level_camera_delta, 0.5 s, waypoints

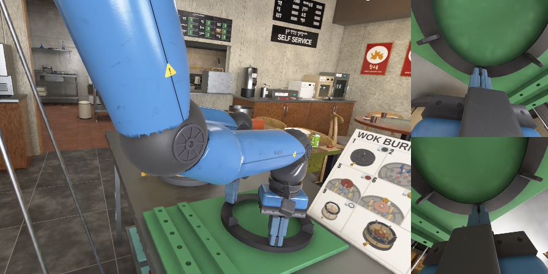R 188 363 472, 0 100 0, 100 0 -6, 6. L 102 363 643, 0 100 0, -55 0 -84, 6. Base. Camera 1226, 2 27 96, 100 -7 0

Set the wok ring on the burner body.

R494382498499501499494 L495383498499501500494 B500500500
